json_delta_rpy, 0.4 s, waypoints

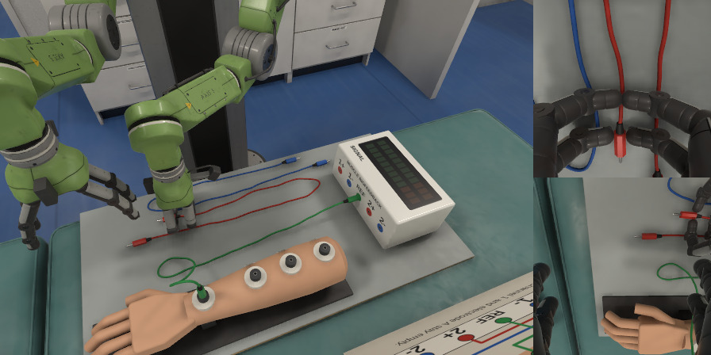R 440 -299 160, 0 0 -100, 0 100 0, 126, tips 18 -74 147, 18 74 147, -18 74 147, -18 -74 147. L 388 -154 9, 0 0 -100, 99 -15 0, 0, tips 18 6 132, 18 -8 132, -18 -15 131, -18 12 131. Base. Camera 827 -140 612, -60 24 -76, 37 93 0

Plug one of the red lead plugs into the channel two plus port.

{"right": {"position": {"x": 0.8, "y": 0.1, "z": -0.8}, "rotation": {"roll": -0.1, "pitch": 0.0, "yaw": 0.0}}, "left": {"position": {"x": 0.0, "y": 0.5, "z": -2.3}, "rotation": {"roll": 0.3, "pitch": -0.1, "yaw": 0.8}, "thumb": {"thumb_x": 0.0, "thumb_y": -19.8, "thumb_z": -18.0}, "index": {"index_x": 0.0, "index_y": 30.3, "index_z": -27.1}, "middle": {"middle_x": 0.0, "middle_y": 29.1, "middle_z": -21.3}, "ring": {"ring_x": 0.0, "ring_y": -29.7, "ring_z": -22.8}}, "base": {"forward": 0.0, "left": 0.2, "turn_left": 0.1}}
